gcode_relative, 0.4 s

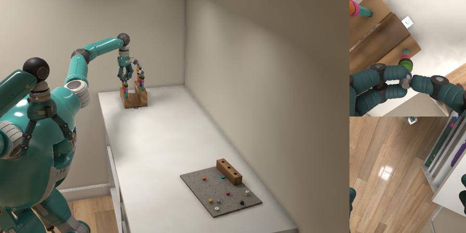R 278 -284 1166, -1 0 -100, 47 88 0, 126, tips 0 -75 146, 12 74 147, -12 74 147. L 64 793 968, 0 -1 -100, -17 -99 1, 3, tips 0 12 129, 12 -9 131, -12 -8 130. Base. Camera 971 -1208 1772, -26 86 -43, 96 29 0

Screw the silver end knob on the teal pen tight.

T2 G91 G1 X0.0 Y0.0 Z0.0 A0.0 B0.0 C0.0 S16.1
T2 M100 (thumb) 0.0 7.9 1.6
T2 M100 (index) 0.0 -9.7 0.7
T2 M100 (middle) 0.0 -10.0 1.4
